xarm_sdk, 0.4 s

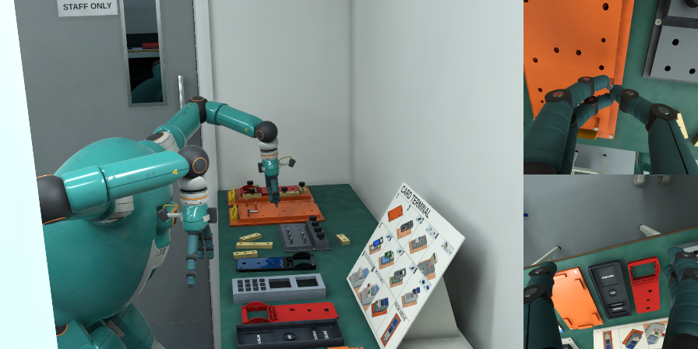R 326 -368 171, 0 1 -100, 0 100 1, 126, tips 0 -75 146, 12 74 147, -12 74 147. L 413 417 87, 8 10 -99, 24 -97 -8, 0, tips 0 7 145, 12 -9 147, -12 -3 145. Base. Camera 640 -1674 720, -12 96 -25, 99 12 -4
right.set_servo_cartesian([325.6, -367.7, 170.7, 179.2, -0.1, 179.9])
right.set_gripper_position(850)
right.move_thumb(0.0, -74.9, 145.6)
right.move_index(11.5, 73.6, 146.7)
right.move_middle(-11.5, 73.6, 146.7)
left.set_servo_cartesian([412.7, 416.5, 86.7, -175.6, -5.5, 13.3])
left.set_gripper_position(0)
left.move_thumb(0.0, 7.3, 144.5)
left.move_index(11.5, -9.2, 147.4)
left.move_middle(-11.5, -3.3, 144.6)
base.move(0.0, 0.0, 0.0)

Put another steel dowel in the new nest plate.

right.set_servo_cartesian([325.7, -367.8, 170.7, 179.2, -0.1, 179.9])
left.set_servo_cartesian([362.4, 501.6, 87.7, -174.9, -6.0, 18.2])
left.move_thumb(0.0, 1.3, 141.9)
left.move_index(11.5, 0.9, 143.3)
left.move_middle(-11.5, -1.6, 143.5)
base.move(0.0, -0.2, 0.0)
